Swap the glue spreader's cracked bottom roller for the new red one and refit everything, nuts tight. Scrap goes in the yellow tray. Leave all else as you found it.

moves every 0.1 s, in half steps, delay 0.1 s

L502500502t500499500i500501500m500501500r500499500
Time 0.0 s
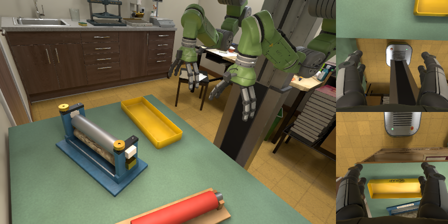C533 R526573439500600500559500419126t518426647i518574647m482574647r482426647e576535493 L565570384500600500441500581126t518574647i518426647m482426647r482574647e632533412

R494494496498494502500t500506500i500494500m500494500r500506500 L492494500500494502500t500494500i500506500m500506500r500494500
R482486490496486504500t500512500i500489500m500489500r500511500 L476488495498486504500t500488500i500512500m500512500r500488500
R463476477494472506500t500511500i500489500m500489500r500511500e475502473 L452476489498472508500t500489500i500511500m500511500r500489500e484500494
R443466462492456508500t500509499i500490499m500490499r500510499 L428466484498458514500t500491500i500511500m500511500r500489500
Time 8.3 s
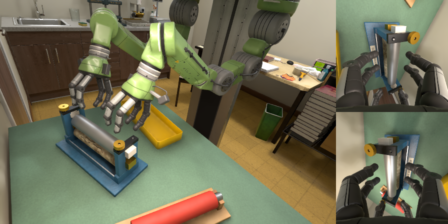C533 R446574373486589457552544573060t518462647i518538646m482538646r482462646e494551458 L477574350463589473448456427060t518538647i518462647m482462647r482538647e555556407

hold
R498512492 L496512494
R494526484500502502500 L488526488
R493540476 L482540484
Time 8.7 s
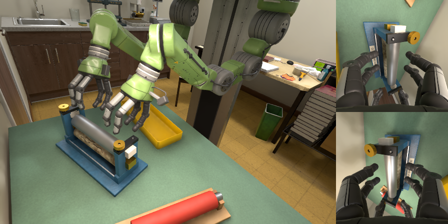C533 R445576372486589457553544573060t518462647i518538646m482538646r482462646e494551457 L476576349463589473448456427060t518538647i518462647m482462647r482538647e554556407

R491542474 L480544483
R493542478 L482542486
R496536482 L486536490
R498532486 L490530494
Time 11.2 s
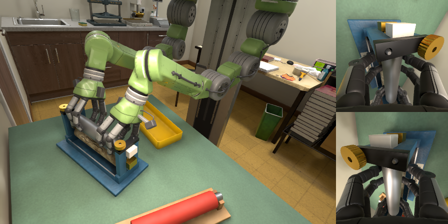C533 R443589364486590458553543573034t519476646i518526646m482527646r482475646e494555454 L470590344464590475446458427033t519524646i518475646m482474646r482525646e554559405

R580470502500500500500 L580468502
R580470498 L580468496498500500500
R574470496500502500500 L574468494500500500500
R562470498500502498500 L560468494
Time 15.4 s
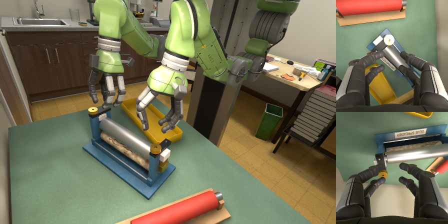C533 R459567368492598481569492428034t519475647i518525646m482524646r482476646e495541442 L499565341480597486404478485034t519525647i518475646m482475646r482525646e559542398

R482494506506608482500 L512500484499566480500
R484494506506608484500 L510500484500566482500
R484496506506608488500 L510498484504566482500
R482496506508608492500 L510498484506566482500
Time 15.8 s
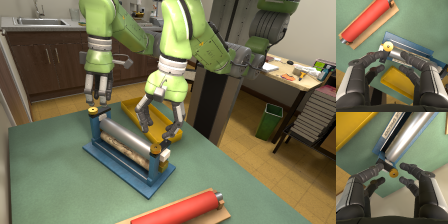C533 R455567369494599491496491401035t519475647i518525646m482525646r482475646e491537437 L501566338490599493406493532035t519526647i518475646m482475646r482525646e558531394

R482494506508608492500 L510500484506566484500
R482494508508608496500 L510500486506562486500e483466474
R482494508508604500500 L510498490506556490500e483480474
R488496508506584500500 L508498492506542492500e487482480
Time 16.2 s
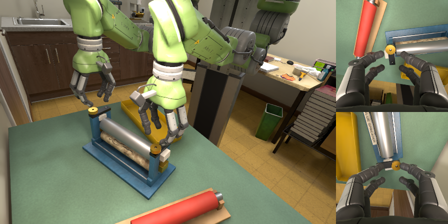C533 R451566370497600501425498434035t519475647i518525646m482525646r482475646e487532433 L503566334501600500431500572035t519526647i518475646m482475646r482525646e554520389

R492494506504560502500 L506498496504528494500
R498496506504532502500 L504498500502516498500
hold
R504498506500502500500 L504498504500500500500
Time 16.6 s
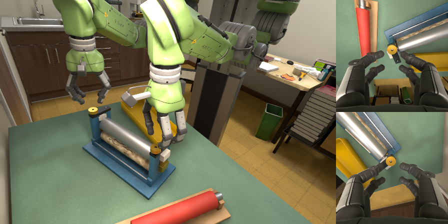C533 R448566370498600507403500475035t519475647i518525646m482525646r482475646e485528431 L504566332506600503450500586035t519526647i518475646m482475646r482525646e553517387

hold
hold
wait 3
R504496506 L504500504
Re506470510
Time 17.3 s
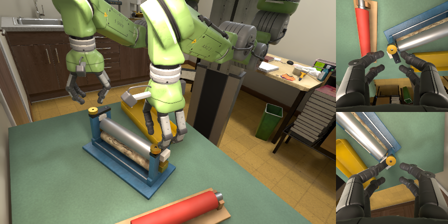C533 R448566371498600507403500476035t519475647i518525646m482525646r482475646e485528431 L504566332506600503450500586035t519526647i518475646m482475646r482525646e553517387

R504498506
R504498506
hold
R504500504 L502500504
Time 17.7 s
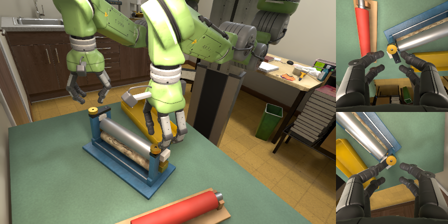C533 R449566371498600507403500476035t519475647i518525646m482525646r482475646e486527431 L504566332506600503450500586035t519526647i518475646m482475646r482525646e553517387

R504516504 L504516504
R506530504 L506532504
R506538506 L506538502
R504534504498500500500 L504534502
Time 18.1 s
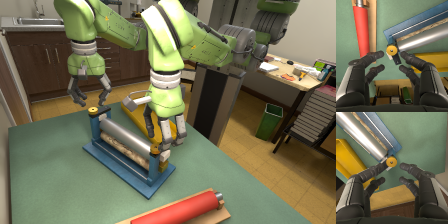C533 R449569371498600507403500476035t519475647i518525646m482525646r482475646e486531431 L505570333506600504450500586035t519526647i518475646m482475646r482525646e553520387

R502520504 L504520502
L504506504
hold
L502498504
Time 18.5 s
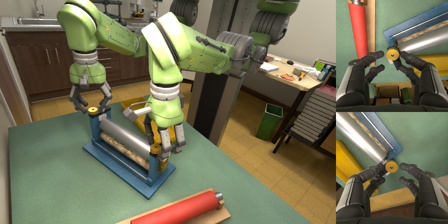C533 R449574371498600507403500476035t519475647i518525646m482525646r482475646e486535432 L505575332506600504450500586035t519526647i518475646m482475646r482525646e553524387

hold
hold
Rt500503500i500498500m500498500r500502500 Lt500497500i500502500m500502500r500498500
Rt500509500i500492500m500492500r500507500 Lt500491500i500508500m500508500r500492500
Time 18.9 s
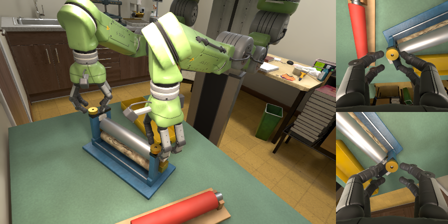C533 R449574371498600506403500476035t519475647i518525646m482525646r482475646e486535432 L505575333506600503450500586035t519526647i518475646m482475646r482525646e553524387

Rt500504499i500495499m500496499r500504499 Lt500497500i500502500m500502500r500498500
Rt500516494i500477491m500478492r500523492 Lt500490496i500515495m500516495r500484495
Rt500528485i500461478m500462479r500538479 Lt500477489i500532484m500532484r500468484
Rt500536478i500451465m500456468r500544468 Lt500466480i500546469m500545470r500455470
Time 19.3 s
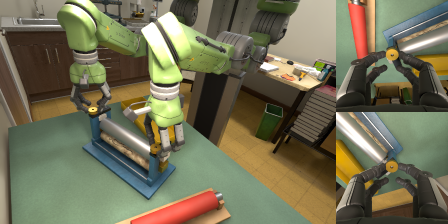C533 R449574371498600507403500476022t519481646i518519645m482510642r482490642e486535432 L505575333506600503450500586023t519519646i518481645m482486644r482514644e553524387

R504496506500498500500i500453466m500468476r500532476 L504496504500498500500t500465478i500547467
R502496504500492500500t500537478i500451466m500467476r500533476 L502496504500492500500t500463478i500548466m500533476r500467476
R502494504500482500500 L502496504500482500500
R498494504500466500500 L500496506500466500500t500464479
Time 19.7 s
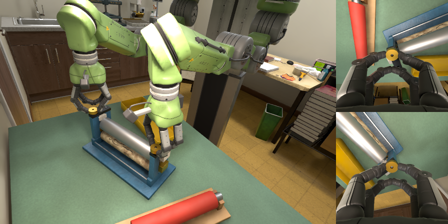C533 R449574371498600507404500472020t519482645i518518645m482505640r482495640e486535432 L505575333506600504446500584020t519518645i518482645m482495640r482505640e553524387

R496496500500448500500 L498496508500448500500
R494496498500420500500t499535479m500468476r500532476 L496496510498422500500
R492496494498396500500t499534480i500452467m500468477r500532477 L492496510498396500500
R494496492498386500500 L488496508500386502500
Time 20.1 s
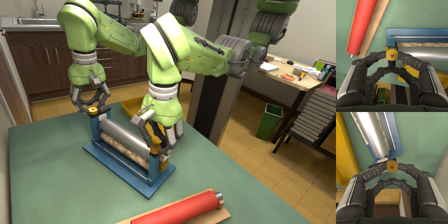C533 R447574370495600505428500431020t518483645i518519645m482505640r482495640e486534432 L503575334504600506414500551020t519518645i518482645m482495640r482505640e553526387

R496494490500384500500e500484500 L488496504500382502500
R500494488500384502500e500478500 L488494502500382500500e494520492
R502496488500384500500t501533481i500453468m500469478r500531478 L488496498500382500500e494516494
R506496488500384500500 L490496494498384500500
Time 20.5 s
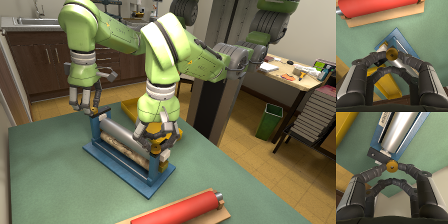C533 R446574366493600500504500400020t518483645i518519645m482505641r482495640e487532433 L499575335498600507405500469020t519518645i518482645m482495640r482505640e552532386

R510496488500384500500 L494496492498384500500
R514496490500384500500 L496496490500382500500
R518496494500384500500 L498496488500382500500
R520496497500384500500 L502496488500384500500
